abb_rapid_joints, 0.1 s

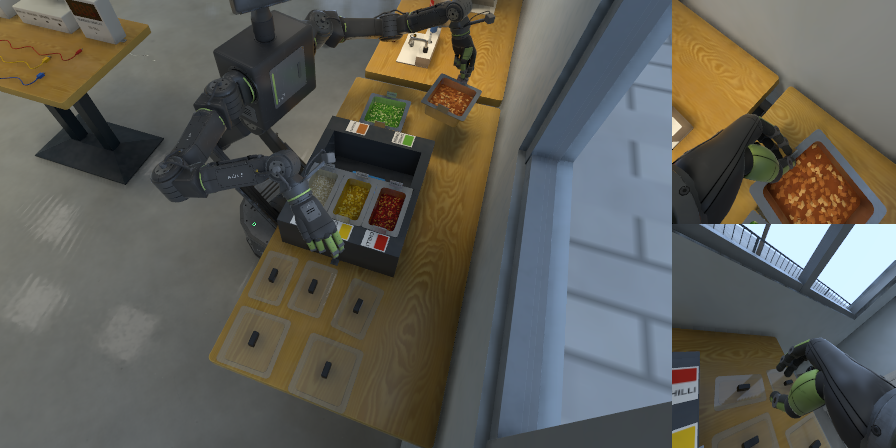R joints 94 70 -76 102 56 -73 59, 561 -403 253, 26 1 -97, 88 -41 23, 30, tips 15 24 124, 24 69 125, 6 69 125, -10 40 66, -22 39 60. L joints 54 61 -21 86 62 -105 96, 517 454 189, 27 -56 -78, -19 -83 53, 0, tips 18 -39 124, 21 -56 122, 3 -53 118, -10 -40 66, -22 -39 60. Torso joints 315. Base. Camera 846 -769 1065, -32 44 -84, 81 58 -1
T_ROB_R: MoveAbsJ [93.7,70.3,-75.6,102.1,56.4,-73.3,59.1], vmax, fine, tool0;
T_ROB_R: g_MoveTo 30.4;
T_ROB_R: Set_thumb [15.4,23.8,124.2];
T_ROB_R: Set_index [24.1,69.3,125.3];
T_ROB_R: Set_middle [6.0,69.1,125.3];
T_ROB_R: Set_ring [-9.8,40.5,66.0];
T_ROB_R: Set_little [-21.5,39.3,59.6];
T_ROB_L: MoveAbsJ [54.5,61.4,-21.4,86.4,62.3,-104.6,95.9], vmax, fine, tool0;
T_ROB_L: g_MoveTo 0.1;
T_ROB_L: Set_thumb [18.1,-39.3,124.3];
T_ROB_L: Set_index [21.4,-55.6,121.9];
T_ROB_L: Set_middle [2.9,-53.2,117.6];
T_ROB_L: Set_ring [-10.0,-40.1,66.3];
T_ROB_L: Set_little [-21.5,-39.4,59.5];
Set_torso [315.0];
Set_base [0.0,0.0,0.0];

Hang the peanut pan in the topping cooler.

T_ROB_R: MoveAbsJ [93.7,70.3,-75.6,102.1,56.4,-73.3,59.0], vmax, fine, tool0;
T_ROB_R: g_MoveTo 29.8;
T_ROB_R: Set_thumb [15.3,23.9,124.2];
T_ROB_R: Set_index [24.1,69.4,125.2];
T_ROB_R: Set_middle [5.9,68.6,124.8];
T_ROB_R: Set_little [-21.4,39.3,59.7];
T_ROB_L: MoveAbsJ [62.5,62.8,-30.2,92.8,68.7,-106.6,106.4], vmax, fine, tool0;
T_ROB_L: g_MoveTo 0.0;
T_ROB_L: Set_thumb [21.1,-73.6,105.9];
T_ROB_L: Set_index [20.2,-41.6,115.2];
T_ROB_L: Set_middle [4.7,-43.1,112.6];
T_ROB_L: Set_ring [-10.1,-40.5,66.5];
T_ROB_L: Set_little [-21.1,-39.6,58.8];
Set_base [0.0,-0.2,0.0];
